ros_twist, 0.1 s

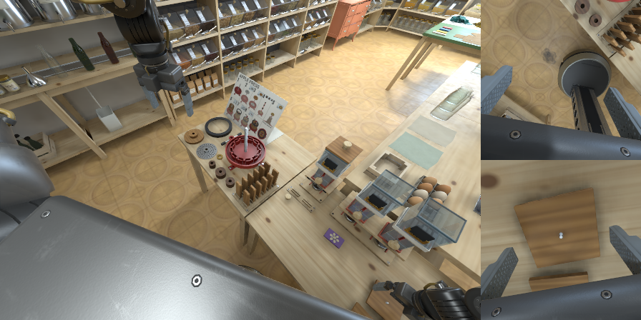R 268 -480 59, 0 0 -100, -45 -89 0, 110. L 471 361 509, 0 0 -100, 0 -100 0, 110. Base. Camera 120 24 832, 57 20 -80, 33 -94 0

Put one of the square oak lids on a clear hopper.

right_twist: {linear: {x: -0.001, y: 0.003, z: -0.027}, angular: {x: 0.04, y: 0.01, z: 0.00}}
right_gripper: {position: 0.110}
left_twist: {linear: {x: 0.000, y: 0.000, z: 0.000}, angular: {x: 0.00, y: 0.00, z: 0.00}}
left_gripper: {position: 0.110}
cmd_vel: {linear: {x: 0.000, y: 0.000}, angular: {z: 0.00}}
